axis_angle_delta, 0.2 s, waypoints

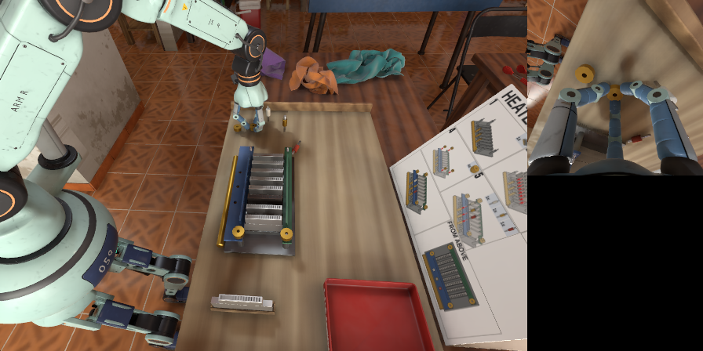R 403 387 38, 0 -1 -100, 99 11 0, 19, tips 0 -17 147, 15 8 146, -15 9 146. Base. Camera 488 -250 566, -6 63 -77, 100 5 -3

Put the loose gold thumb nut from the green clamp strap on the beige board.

position: 0.0 0.0 -0.4; rotation: 0.99 -0.09 -0.14 0.4; gripper: 0.4; thumb: 0.0 1.0 -0.4; index: -1.3 -0.8 -0.7; middle: 1.3 -0.8 -0.7
base: 0.0 0.0 0.0
